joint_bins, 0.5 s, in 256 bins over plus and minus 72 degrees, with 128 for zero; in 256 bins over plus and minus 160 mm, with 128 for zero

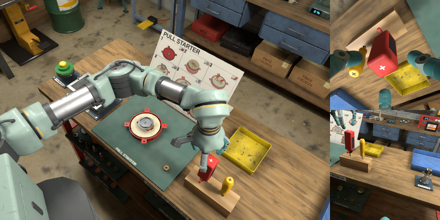R joints -23 36 67 127 -89 88 -131, 314 -411 311, 79 60 -12, 52 -76 -38, 142, tips 0 -82 147, 71 41 147, -71 41 147. L joints 91 16 -75 85 -139 124 131, 554 37 262, 10 -5 -99, -29 95 -8, 64, tips 0 40 146, 34 -20 146, -35 -20 147. Torso joints 450. Base. Camera 251 -227 950, 31 54 -78, 88 -47 3

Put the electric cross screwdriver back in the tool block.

128 128 128 127 128 128 128 255 128 128 128 128 128 128 128 128 128 126 138 134 160 117 125 148 114 128 128 128 128 128 128 128 128 128 128 128 128 128
